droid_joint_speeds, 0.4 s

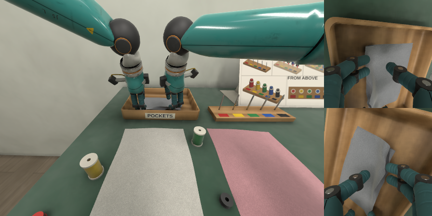R joints 74 24 -64 77 47 -77 -140, 586 -10 52, 42 3 -90, -81 -43 -40, 26, tips 0 -22 145, 12 21 147, -12 22 146. L joints 95 41 -101 87 -113 54 81, 581 107 49, 42 0 -91, 91 5 42, 26, tips 0 22 145, 12 -21 147, -12 -21 147. Torso joints 482. Base. Head 3 32. Camera 198 5 259, 85 5 -53, 5 -100 0

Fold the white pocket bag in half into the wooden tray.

[-0.02, 0.08, 0.07, 0.26, 0.03, -0.19, 0.27, 0.75, 0.000, -0.010, 0.000, 0.000, 0.009, 0.000, 0.000, 0.006, -0.001, 0.07, 0.11, 0.03, 0.26, 0.00, 0.10, 0.11, 0.75, 0.000, 0.010, 0.000, 0.000, -0.011, 0.000, 0.000, -0.011, 0.000, 0.000, 0.000, 0.000, 0.000, 0.00, 0.00]
